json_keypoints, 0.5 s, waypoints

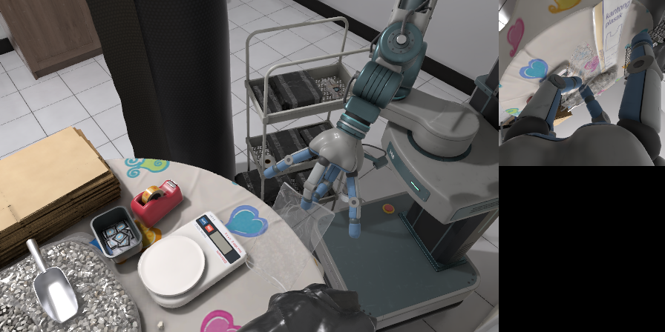R 481 125 187, 57 33 -75, 65 38 66, 0, tips 0 -13 159, 107 0 151, 0 5 157, -107 0 151. Camera 726 522 824, -19 -62 -76, -96 29 -1
{"arm": {"points": [412.8, 85.6, 277.3, 474.9, 121.1, 180.4, 487.9, 128.8, 193.5], "thumb": [0.0, -12.8, 159.4], "index": [107.4, 0.0, 150.8], "middle": [0.0, 5.4, 157.4], "ring": [-107.3, 0.0, 151.0]}}

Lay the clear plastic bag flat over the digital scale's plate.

{"arm": {"points": [413.4, 87.2, 276.3, 474.7, 123.9, 179.4, 487.5, 131.9, 192.6], "thumb": [0.0, -3.4, 155.0], "index": [102.4, 0.0, 153.4], "middle": [0.0, -1.8, 153.4], "ring": [-102.5, 0.0, 153.4]}}
